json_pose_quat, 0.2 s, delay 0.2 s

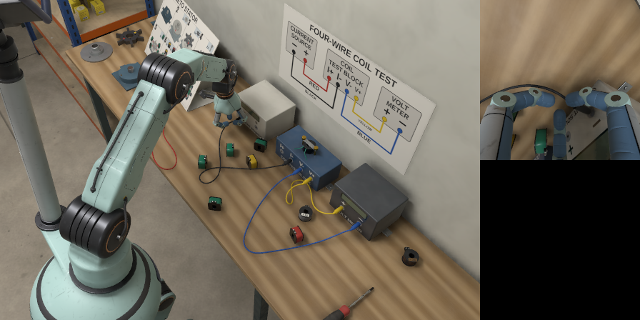R 550 274 44, 12 1 -99, 99 0 12, 18, tips 0 -16 133, 15 8 132, -15 8 133. Base. Camera -86 -629 1173, 38 51 -77, 80 -60 0
{"arm": {"position": [0.550, 0.274, 0.044], "rotation": [0.042, 0.704, 0.707, 0.046], "gripper": 0.018, "thumb": [0.000, -0.016, 0.133], "index": [0.015, 0.008, 0.132], "middle": [-0.015, 0.008, 0.133]}, "base": [0.000, 0.000, 0.000]}

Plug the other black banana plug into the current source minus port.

{"arm": {"position": [0.563, 0.274, 0.033], "rotation": [0.043, 0.705, 0.706, 0.047], "gripper": 0.012, "thumb": [0.000, -0.012, 0.133], "index": [0.011, 0.006, 0.132], "middle": [-0.011, 0.006, 0.133]}}
